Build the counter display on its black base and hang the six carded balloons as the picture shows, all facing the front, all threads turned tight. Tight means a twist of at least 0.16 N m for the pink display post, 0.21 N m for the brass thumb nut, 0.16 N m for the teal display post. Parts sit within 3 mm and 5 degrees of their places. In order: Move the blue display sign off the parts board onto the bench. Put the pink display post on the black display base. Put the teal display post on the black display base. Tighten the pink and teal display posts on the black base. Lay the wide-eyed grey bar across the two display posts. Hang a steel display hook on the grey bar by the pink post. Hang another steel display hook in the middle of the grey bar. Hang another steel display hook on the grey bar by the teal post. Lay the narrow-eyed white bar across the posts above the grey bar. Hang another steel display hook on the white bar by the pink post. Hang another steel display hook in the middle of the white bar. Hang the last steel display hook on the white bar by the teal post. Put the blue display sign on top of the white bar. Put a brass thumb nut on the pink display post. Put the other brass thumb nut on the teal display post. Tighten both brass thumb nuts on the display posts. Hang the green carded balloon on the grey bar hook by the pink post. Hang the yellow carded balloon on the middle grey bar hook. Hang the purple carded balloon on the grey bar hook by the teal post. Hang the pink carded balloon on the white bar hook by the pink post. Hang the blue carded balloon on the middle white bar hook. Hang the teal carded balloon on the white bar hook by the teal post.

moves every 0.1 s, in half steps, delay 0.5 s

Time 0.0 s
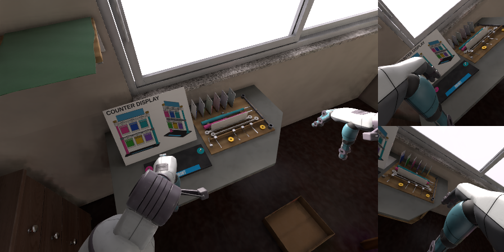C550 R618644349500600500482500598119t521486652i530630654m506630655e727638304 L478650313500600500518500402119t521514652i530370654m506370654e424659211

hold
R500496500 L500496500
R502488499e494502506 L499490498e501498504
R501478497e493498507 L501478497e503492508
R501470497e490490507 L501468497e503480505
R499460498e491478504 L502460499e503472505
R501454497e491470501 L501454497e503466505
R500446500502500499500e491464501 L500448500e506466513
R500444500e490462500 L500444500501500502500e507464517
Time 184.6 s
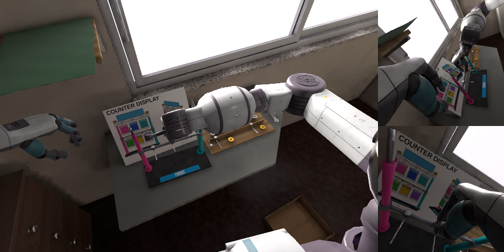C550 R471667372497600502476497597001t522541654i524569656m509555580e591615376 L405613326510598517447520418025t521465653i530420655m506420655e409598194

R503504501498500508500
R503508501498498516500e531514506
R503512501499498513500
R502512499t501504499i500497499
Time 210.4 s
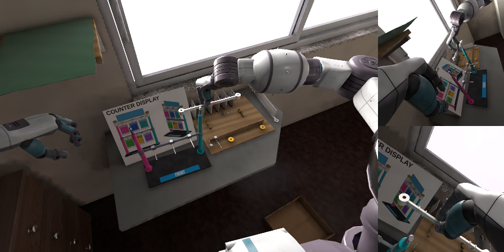C550 R506645404501600498461502592001t522546653i530567655m506567655e631599381 L405613326510598517447520418025t521465653i530420655m506420655e409597194

R419458429500502500500e405468484
R415472427501502502500e404474480
R416484429e405482477
R429498442e421490479
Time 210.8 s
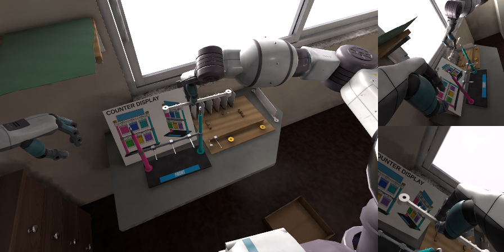C550 R491631392500600500463501593001t522546653i530567655m506567655e614591380 L405613326510598517447520418025t521465653i530420655m506420655e409597194

R448504458500502500500e443476480
R468502478e471466486
R487504487e487474492
R497502495e498484497
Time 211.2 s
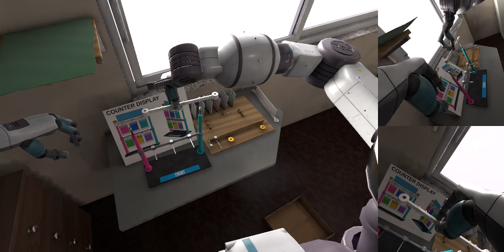C550 R474623377500600500464500593001t522546653i530567655m506567655e594585376 L405613326510598517447520418025t521465653i530420655m506420655e409597194

Re502492499
hold
hold
R500510500506494501500
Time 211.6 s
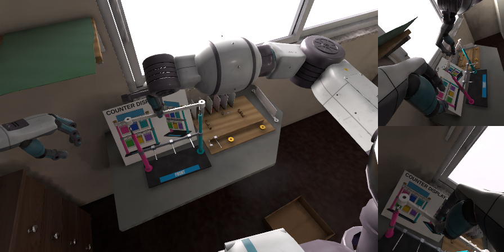C550 R464624369501600500465500594001t522546653i530567655m506567655e586581373 L405613326510598517447520418025t521465653i530420655m506420655e409597194

R502516499510490500500
R502514499508490502500
R501508497504494502500
R500506500
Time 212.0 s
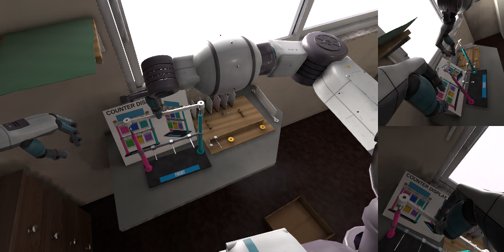C550 R464624369500600500465500594001t522546653i530567655m506567655e586579373 L405613326510598517447520418025t521465653i530420655m506420655e409597194

R500506500
R501504502
R501502502
R501502502
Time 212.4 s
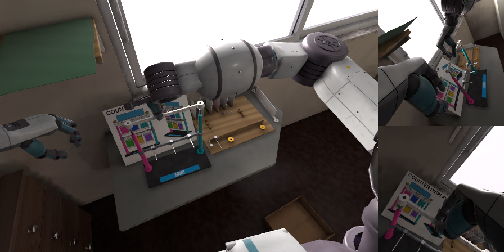C550 R464627369499600505460495591001t522546653i530567655m506567655e588580374 L405613326510598517447520418025t521465653i530420655m506420655e409597194

R498502501
R497502499
R498502497
R501502497
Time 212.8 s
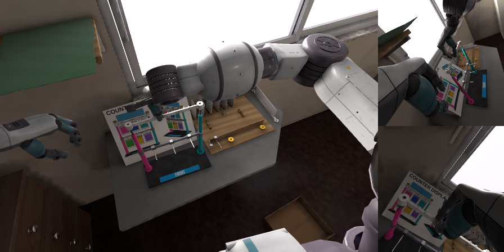C550 R464628369499600505460495591001t522546653i530567655m506567655e588581374 L405613326510598517447520418025t521465653i530420655m506420655e409597194

R502502496
hold
R503500501
R501502502
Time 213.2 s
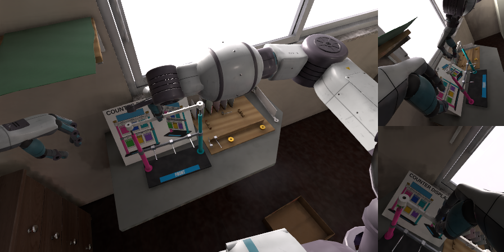C550 R464628369499600505460495591001t522546653i530567655m506567655e588581374 L405613326510598517447520418025t521465653i530420655m506420655e409597194

R499502503
hold
R498500501
hold
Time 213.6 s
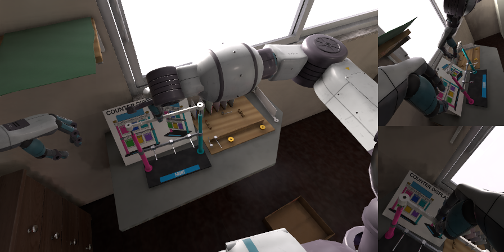C550 R464628368499600505460495591001t522546653i530567655m506567655e588582374 L405613326510598517447520418025t521465653i530420655m506420655e409597194

Rt502522492i499486494
R500502500
R500516500
R502530499503500501500
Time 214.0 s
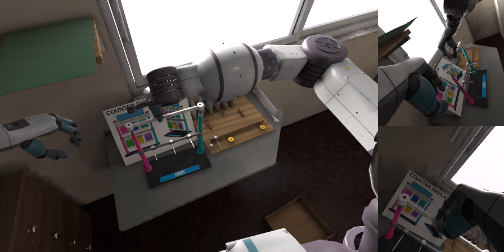C550 R464629369499600505460495591001t522546653i530567655m506567655e588582374 L405613326510598517447520418025t521465653i530420655m506420655e409597194

R502536499
R500532500e505512504
R500528500500498500500e501508502
R500522500t501517494i499489495m500493497
Rt500506498i500496498m500498499
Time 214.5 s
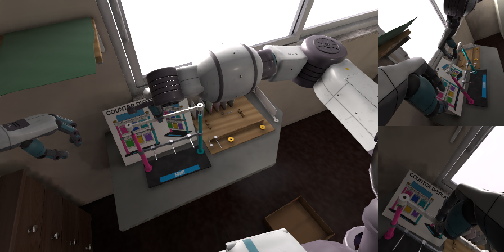C550 R464631369499600505460495591001t522546653i530566654m506567655e588584374 L405613326510598517447520418025t521465653i530420655m506420655e409597194

Rt500499500i500501500m500501500
R500500500
Rt500499500i500501500m500501500
Rm500501500
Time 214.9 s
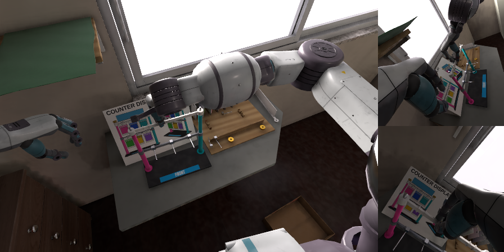C550 R464637369499600506459494591001t522546653i530566654m506567655e588586375 L405613326510598517447520418025t521465653i530420655m506420655e409597194

Rt500497500i500503500m500503500
Rt500493500i500508500m500508500
Rt500492500i500509500m500509499
Rt500496500
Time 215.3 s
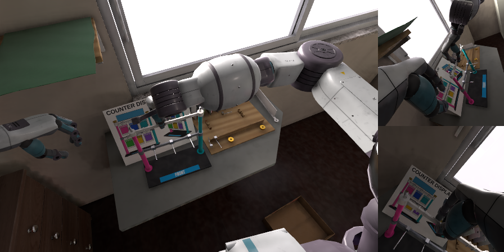C550 R464638369499600506459494591006t522543653i530569655m506569655e588586375 L405613326510598517447520418025t521465653i530420655m506420655e409597194

hold
Rt500502500
R500496500
R500478500
R504456499
